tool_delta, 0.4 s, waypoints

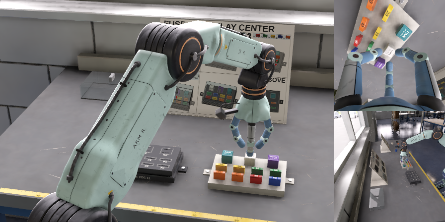R 197 770 1232, -1 100 0, 16 0 99, 33, tips 0 -27 146, 21 12 145, -21 12 145. Base. Camera 844, -1 47 88, 100 3 0

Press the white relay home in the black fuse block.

R500500509500500508506t500498501i504502501m496502501
